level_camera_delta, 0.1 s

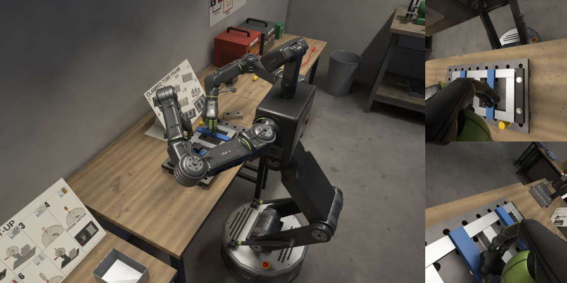R 9 950 1210, 0 100 0, -9 0 -100, 31, tips 15 23 124, 25 68 125, 6 69 126, -10 43 56, -22 41 51. L -146 822 974, -43 90 11, -89 -40 -20, 64, tips 15 -7 124, 24 -86 126, 6 -86 125, -10 -41 66, -22 -39 60. Base. Camera 1892, 0 65 76, 100 -1 0

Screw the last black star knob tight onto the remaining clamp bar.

R500503500500500500485t503536487i497481494m500481493r500500500l500500500 L500500500500500500501t500500500i500500500m500500500r500500500l500500500 B500500500
